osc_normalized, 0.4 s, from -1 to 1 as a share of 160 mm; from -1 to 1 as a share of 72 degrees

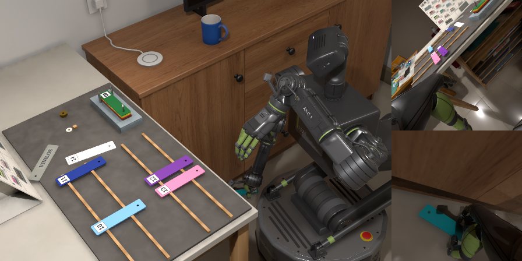R 105 -420 9, -1 0 -100, -33 -94 1, 18, tips 17 23 107, 18 69 108, 6 44 68, -10 40 61, -21 39 55. L 363 92 837, 0 0 -100, -100 0 0, 96, tips 15 12 123, 21 -106 124, 4 -106 125, -13 -107 122, -28 -104 102. Base. Camera 971 1132 1945, -28 -70 -65, -91 42 -6

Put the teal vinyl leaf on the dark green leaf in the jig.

[-0.005, 0.023, 0.097, 0.000, 0.000, 0.000, 0.93, 0.000, 0.000, 0.000, 0.000, 0.000, 0.000, 0.000, 0.000, -0.020, 0.001, 0.006, -0.014, -0.004, 0.007, -0.014, 0.000, 0.000, 0.000, 0.000, 0.000, 0.000, -1.00, 0.000, 0.000, 0.000, 0.000, 0.000, 0.000, 0.000, 0.000, 0.000, 0.000, 0.000, 0.000, 0.000, 0.000, 0.000, 0.000, 0.000, 0.000]
